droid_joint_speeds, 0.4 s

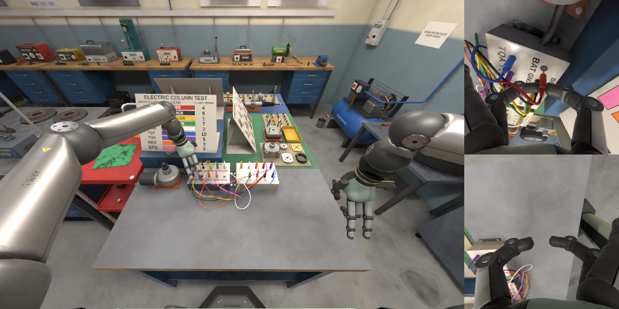R joints 128 72 -125 129 -84 8 -36, 395 -363 198, 1 0 -100, -100 0 -1, 22, tips 0 -21 129, 23 102 129, 0 19 131, -23 102 129. L joints 90 25 -105 56 -68 20 -41, 674 185 99, 1 -26 -97, 97 25 -6, 6, tips 0 13 128, 23 -103 128, 0 -10 130, -23 -104 128. Torso joints 854. Base. Head 0 44. Camera 138 -1 684, 72 0 -70, 0 -100 0

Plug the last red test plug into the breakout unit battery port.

[0.00, 0.00, 0.00, 0.00, 0.00, 0.00, 0.00, 0.83, 0.000, 0.000, 0.000, 0.000, 0.000, 0.000, 0.000, 0.000, 0.000, 0.000, 0.000, 0.000, -0.04, -0.01, -0.01, -0.02, 0.04, -0.01, -0.01, 1.00, 0.000, 0.000, 0.000, 0.000, 0.000, 0.000, 0.000, 0.000, 0.000, 0.000, 0.000, 0.000, 0.000, 0.000, 0.000, 0.000, 0.00, 0.00]
